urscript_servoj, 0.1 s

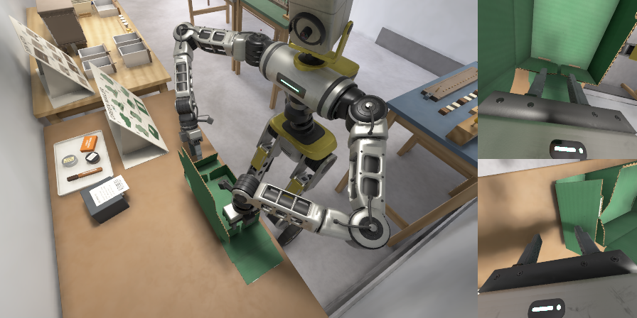R joints 88 64 -120 118 -97 38 -123, 371 -190 59, 14 42 -89, 6 90 44, 65. L joints 65 42 -79 108 -111 88 -33, 413 154 82, 4 -1 -100, -99 11 -4, 40. Torso joints 421. Base. Camera 622 379 806, -40 -47 -79, -79 62 3
servoj([1.5377, 1.1249, -2.0889, 2.0640, -1.6876, 0.6601, -2.1503]) # right
rq_move(105) # right
servoj([1.1272, 0.7337, -1.3786, 1.8805, -1.9413, 1.5361, -0.5682]) # left
rq_move(162) # left
set_torso([0.421])
set_base([0.000, 0.000, 0.0000])

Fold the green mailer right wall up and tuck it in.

servoj([1.4989, 1.1744, -2.0758, 2.1268, -1.8322, 0.5278, -2.1035]) # right
rq_move(80) # right
servoj([1.1113, 0.7244, -1.3920, 1.8442, -1.9463, 1.5199, -0.5882]) # left
rq_move(156) # left
set_torso([0.420])
set_base([0.000, 0.000, 0.0002])
